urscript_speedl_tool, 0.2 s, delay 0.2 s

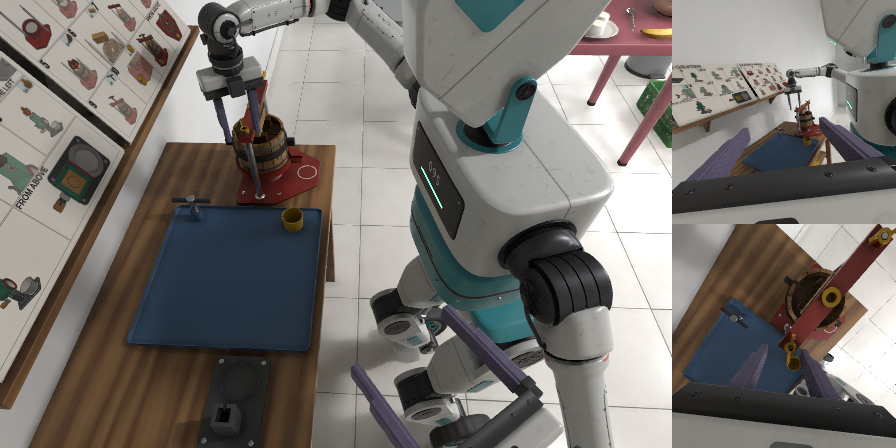R -238 659 822, -2 100 0, 89 2 45, 60. L 74 502 217, -55 7 83, 84 3 55, 128. Base. Camera 918, -2 78 63, 100 2 0

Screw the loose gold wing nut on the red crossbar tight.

speedl(in_tool([0.043, -0.093, 0.004, 0.06, 0.07, -0.50]), a=5) # right
rq_move(136) # right
speedl(in_tool([0.000, 0.000, 0.000, 0.00, 0.00, 0.00]), a=5) # left
rq_move(0) # left
set_base([0.000, 0.000, 0.00])
